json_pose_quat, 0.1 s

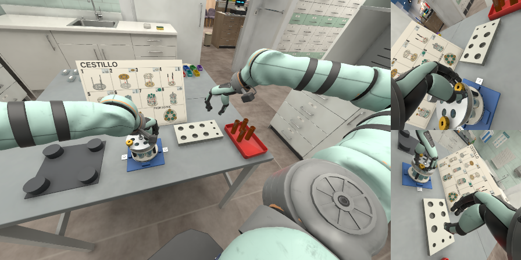R 396 -371 202, 0 0 -100, 94 34 0, 28, tips 13 19 104, 20 60 105, 5 59 105. L 467 -150 114, -1 0 -100, -67 74 1, 22, tips 15 -22 105, 20 -57 106, 5 -57 105. Base. Camera 139 -54 498, 52 -47 -71, -60 -80 9
{"right": {"position": [0.396, -0.371, 0.202], "rotation": [0.003, 0.572, 0.820, 0.000], "gripper": 0.028, "thumb": [0.013, 0.019, 0.104], "index": [0.020, 0.060, 0.105], "middle": [0.005, 0.059, 0.105]}, "left": {"position": [0.467, -0.150, 0.114], "rotation": [0.003, 0.358, -0.934, -0.003], "gripper": 0.022, "thumb": [0.015, -0.022, 0.105], "index": [0.020, -0.057, 0.106], "middle": [0.005, -0.057, 0.105]}, "base": [0.000, 0.000, 0.000]}

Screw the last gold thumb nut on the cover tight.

{"right": {"position": [0.397, -0.371, 0.202]}, "left": {"position": [0.467, -0.151, 0.114], "rotation": [0.002, 0.555, -0.832, 0.001], "thumb": [0.014, -0.022, 0.105], "middle": [0.005, -0.056, 0.105]}}
